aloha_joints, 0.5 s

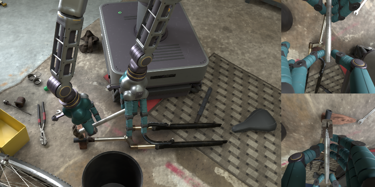R joints 35 110 -29 38 40 40 112, 516 -398 153, -6 32 -94, -98 -17 1, 15, tips 0 -27 231, 37 17 234, 0 16 234, -37 15 234. L joints -23 117 -6 61 133 -8 -99, 493 -228 213, 3 -15 -99, -99 -17 -1, 18, tips 0 24 231, 37 -143 222, 0 -22 234, -37 -144 222. Torso joints 17. Camera 1372 -420 1402, -62 18 -76, 20 98 7
[-0.399, 2.035, -0.106, 1.066, 2.323, -0.133, -1.721, 0.09, 0.000, 0.024, 0.231, 0.037, -0.143, 0.222, 0.000, -0.022, 0.234, -0.037, -0.144, 0.222, 0.615, 1.925, -0.507, 0.660, 0.707, 0.692, 1.949, 0.08, 0.000, -0.027, 0.231, 0.037, 0.017, 0.234, 0.000, 0.016, 0.234, -0.037, 0.015, 0.234, 0.017]

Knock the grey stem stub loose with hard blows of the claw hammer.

[-0.405, 2.027, -0.106, 1.077, 2.323, -0.132, -1.715, 0.11, 0.000, 0.026, 0.231, 0.037, -0.154, 0.214, 0.000, -0.024, 0.234, -0.037, -0.155, 0.214, 0.614, 1.922, -0.506, 0.665, 0.707, 0.689, 1.946, 0.00, 0.000, -0.009, 0.224, 0.037, 0.005, 0.229, 0.000, 0.008, 0.231, -0.037, 0.005, 0.231, 0.017]
